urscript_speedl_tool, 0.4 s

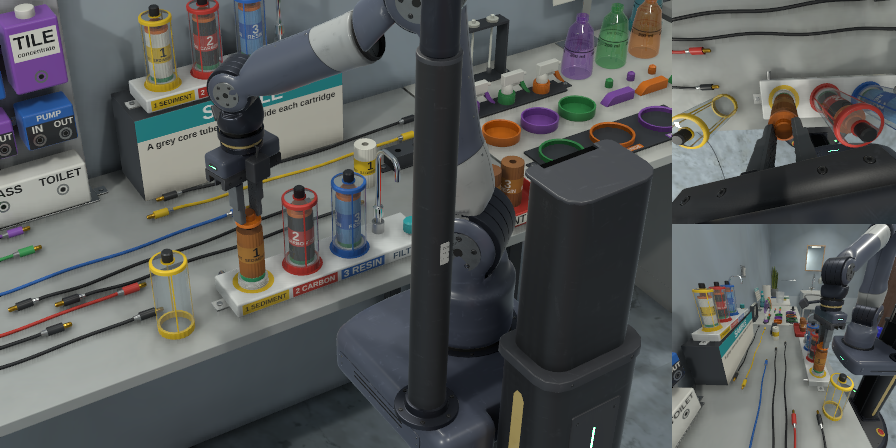R -156 984 1430, 0 100 0, 72 -1 69, 22. Base. Camera 1949, -1 58 82, 100 2 0

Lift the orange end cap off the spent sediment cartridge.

speedl(in_tool([-0.001, 0.000, -0.056, 0.00, 0.00, 0.00]), a=5)
rq_move(255)
set_base([0.000, 0.000, 0.000])
